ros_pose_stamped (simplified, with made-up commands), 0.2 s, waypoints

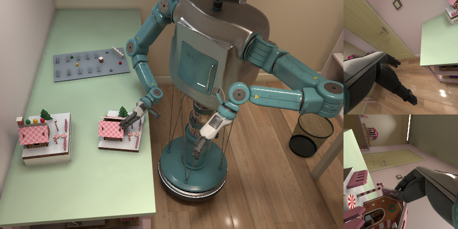R 462 -111 114, 87 -21 -45, 49 52 70, 0, tips 14 38 124, 21 53 125, 4 53 126. L 412 294 313, 0 0 -100, -100 0 0, 96, tips 15 12 123, 21 -106 124, 4 -106 125. Base. Camera 995 622 1162, -52 -44 -73, -69 72 6
right_pose: {position: {x: 0.4619, y: -0.1115, z: 0.1141}, orientation: {x: 0.457, y: 0.718, z: 0.170, w: 0.497}}
right_gripper: {position: 0.0003}
right_thumb: {thumb_x: 0.0143, thumb_y: 0.0379, thumb_z: 0.1240}
right_index: {index_x: 0.0211, index_y: 0.0531, index_z: 0.1253}
right_middle: {middle_x: 0.0037, middle_y: 0.0532, middle_z: 0.1256}
left_pose: {position: {x: 0.4117, y: 0.2938, z: 0.3131}, orientation: {x: 0.707, y: -0.708, z: 0.001, w: 0.000}}
left_gripper: {position: 0.0960}
left_thumb: {thumb_x: 0.0151, thumb_y: 0.0120, thumb_z: 0.1231}
left_index: {index_x: 0.0212, index_y: -0.1057, index_z: 0.1242}
left_middle: {middle_x: 0.0041, middle_y: -0.1062, middle_z: 0.1253}
base: {forward: 0.0000, left: 0.0000, turn_left: 0.000}

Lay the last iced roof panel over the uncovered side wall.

right_pose: {position: {x: 0.4625, y: -0.1137, z: 0.1149}, orientation: {x: 0.439, y: 0.712, z: 0.189, w: 0.514}}
right_gripper: {position: 0.0000}
right_thumb: {thumb_x: 0.0155, thumb_y: 0.0549, thumb_z: 0.1173}
right_index: {index_x: 0.0204, index_y: 0.0423, index_z: 0.1208}
right_middle: {middle_x: 0.0043, middle_y: 0.0459, middle_z: 0.1221}
left_pose: {position: {x: 0.4117, y: 0.2937, z: 0.3132}, orientation: {x: 0.707, y: -0.707, z: 0.001, w: 0.000}}
base: {forward: 0.0000, left: -0.0001, turn_left: 0.000}
